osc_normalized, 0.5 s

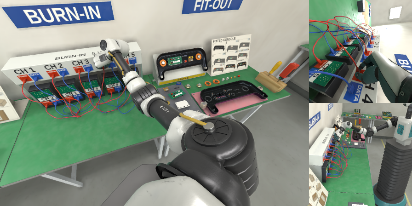R 728 -356 245, 64 -26 -72, 38 92 0, 0, tips 18 36 124, 17 56 126, 6 45 62, -10 43 56, -22 41 51. Base. Head -49 49. Camera 50 -60 688, 42 -50 -76, -75 -66 2

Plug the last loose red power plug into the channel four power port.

[0.017, -0.016, 0.001, 0.000, 0.000, 0.000, 1.00, 0.015, 0.005, -0.002, 0.000, 0.000, 0.000, 0.000, 0.000, 0.000, 0.000, 0.000, 0.000, 0.000, 0.000, 0.000, 0.000, 0.000, 0.000, 0.000, 0.000]
